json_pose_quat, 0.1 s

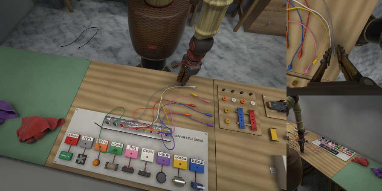R 397 206 34, -1 0 -100, -93 -38 1, 20. Base. Camera 817 70 680, -41 -9 -91, -18 98 -1
{"arm": {"position": [0.397, 0.206, 0.034], "rotation": [0.004, 0.830, -0.557, -0.004], "gripper": 0.020}, "base": [0.000, 0.000, 0.000]}

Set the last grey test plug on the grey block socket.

{"arm": {"position": [0.399, 0.203, 0.021], "rotation": [0.002, 0.833, -0.554, 0.001], "gripper": 0.019}}
